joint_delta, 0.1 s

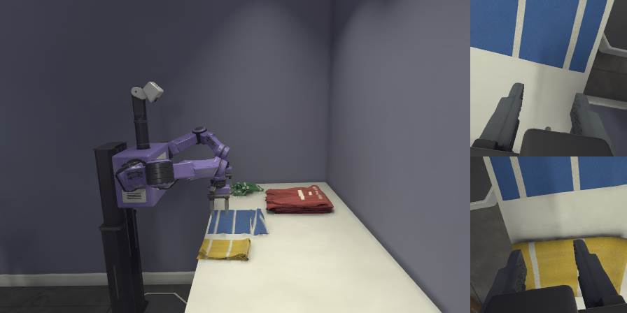R joints 114 52 67 120 -50 -96 3, 426 -172 926, 0 0 -100, 100 1 0, 52. L joints 114 51 68 121 -50 -96 6, 421 162 927, 0 0 -100, -100 -1 0, 52. Torso joints 702. Base. Camera 559 -1463 1456, -4 98 -21, 100 4 -3

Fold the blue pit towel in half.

R460474500536434547549500 L463511494544434532529500 B500500500
